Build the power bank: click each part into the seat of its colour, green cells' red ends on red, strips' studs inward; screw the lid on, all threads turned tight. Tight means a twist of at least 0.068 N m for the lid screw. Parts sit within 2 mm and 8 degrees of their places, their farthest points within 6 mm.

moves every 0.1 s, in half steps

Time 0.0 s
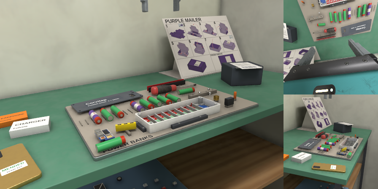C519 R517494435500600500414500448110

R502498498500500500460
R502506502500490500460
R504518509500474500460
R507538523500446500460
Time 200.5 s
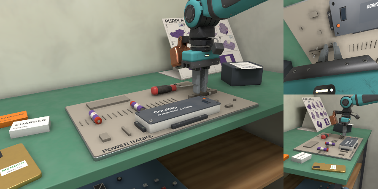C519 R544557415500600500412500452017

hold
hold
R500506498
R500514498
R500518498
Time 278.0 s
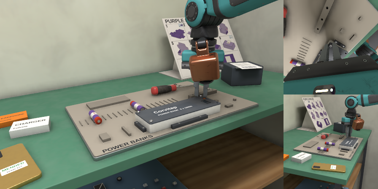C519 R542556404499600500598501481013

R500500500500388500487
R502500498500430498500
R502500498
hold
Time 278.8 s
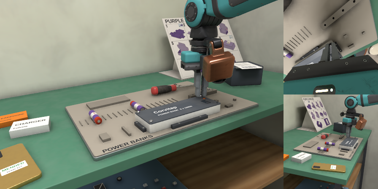C519 R542556404500600500600500502008

R502500498500634500500
R502500498500634500500
R502500498500634500500
R502500498500634500500
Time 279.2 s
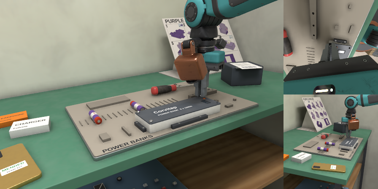C519 R542556404500600500570500429008

R500500498500634500500
R500500498500634500500
R500500500500634500500
R500500500500634502500
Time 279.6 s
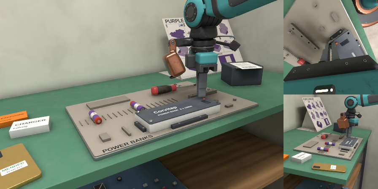C519 R542556404501600500496500400008

R500500500502634502500
R500500500502634500500
R500500500502634500500
R502498500500634500500
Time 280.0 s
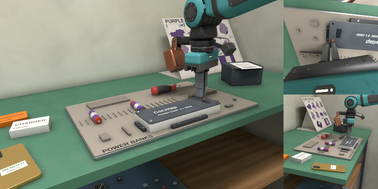C519 R542556404500600500425500434008

R502498500502634500500
R502498500502634500500
R502498500502634500500
R502498500500634500500
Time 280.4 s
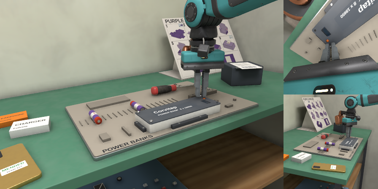C519 R542556404500600500401500510008

R502498500500634498500
R502498500500634498500
R502498500500634498500
R502498500500634498500
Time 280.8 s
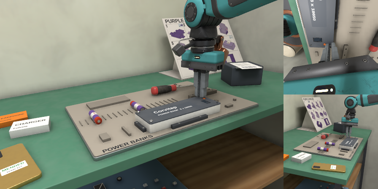C519 R542556404500600499439500579008

R502498500500634500500
R502498500500634500500
R502498498500634500500
R502498498500634498500
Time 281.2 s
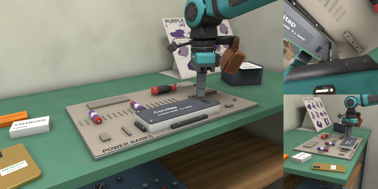C519 R542556404499600500516500599008

R502498498500630498500
R502498498500596500500
R502498498500554500500
hold
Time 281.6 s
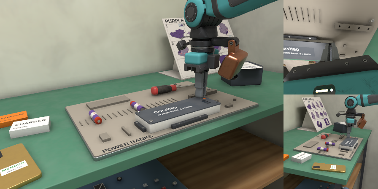C519 R542556404500600500571500571008

hold
hold
R502498498498454500510
R502496498498408500506
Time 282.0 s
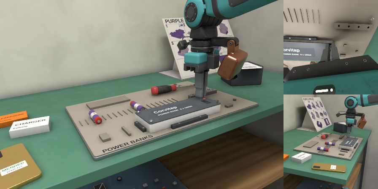C519 R542556404500600500568500573011

R502496498500374500500
R502496500500368500500
R502496500500366500500
R500496500500366500500
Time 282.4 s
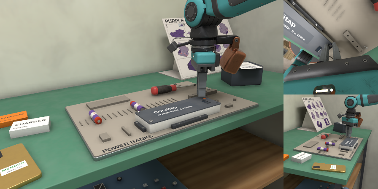C519 R542555404500600499497501600014

R500496498500366500500
R500498498500366502500
R502498498500366502500
R502498498500366502500
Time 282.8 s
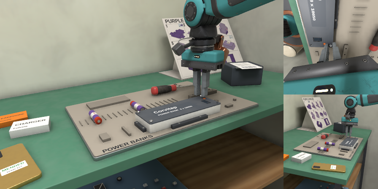C519 R542555404500600499425501566014

R502498498502368500500
R502498500502368500500
R502498500500366500500
R502498500500366500500
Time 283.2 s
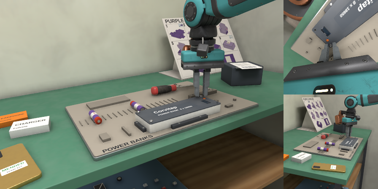C519 R542555404501600500400501491014

R500500498500366502500
R500500498500366502500
R502500498500366500500
R502500500500388500487
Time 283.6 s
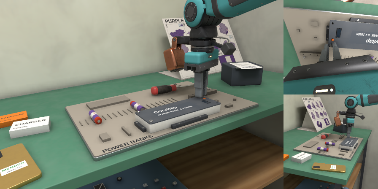C519 R542556404500600500439501421014

R502500498500430500500
hold
hold
R502500500500520500500
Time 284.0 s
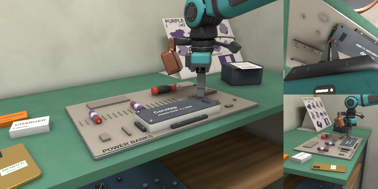C519 R542556404500600501466501406007

R502500500500564500500
R502500500500604500500
R502500500500626500500
R502500500500634500500
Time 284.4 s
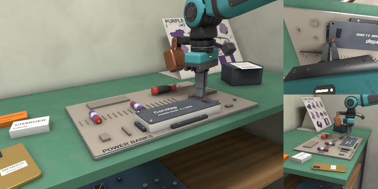C519 R542556404500600500425500434007

R502500500500636500500
R502500500500636500500
R502500498500636498500
R502500498500634498500
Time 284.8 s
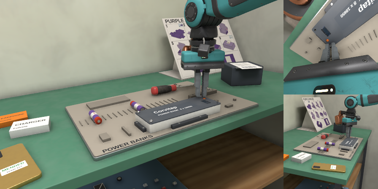C519 R542556404500600499400500510007

R502500498500606498500
R502498500502562500500
hold
hold
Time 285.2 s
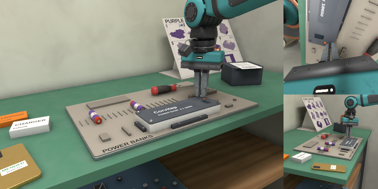C519 R542556404500600500416500554007

hold
R500498498500508500500
R500498498500544500500
R500498498500586500500
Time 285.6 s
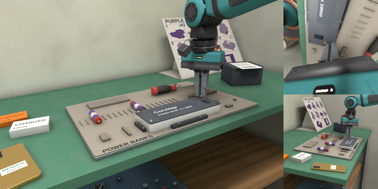C519 R542556404500600500420500560007

R500498498500616500500
R500498500500620500500
R502498500500584500500
R502498500500544500500
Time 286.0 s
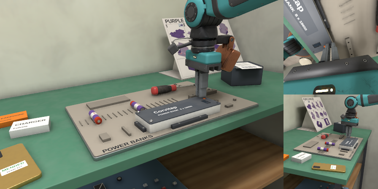C519 R542556404500600500474500596007

hold
hold
hold
R500498498500500500510
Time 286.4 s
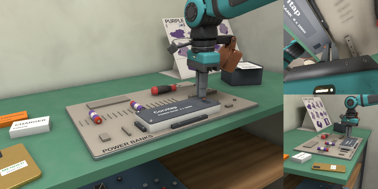C519 R542556404500600500479500598007

R500496498500500500506
hold
hold
hold
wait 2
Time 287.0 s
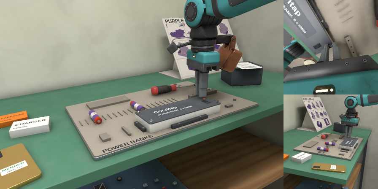C519 R542556404500600500479500598013

R502486500
R503476504500494500504
R509468514500472500500
R516472529500444500500
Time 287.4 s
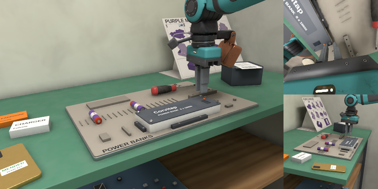C519 R543552405500600500470500596017

R524482546500416500500
R529490559500396500500
R532496565500386500500
R534498567500382500500
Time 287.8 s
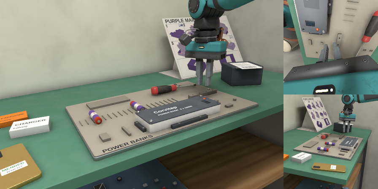C519 R548550416500600499420501560017

R534498567502380500500
R534498567502378500500
R534498567502380500500
R534500565500384500500
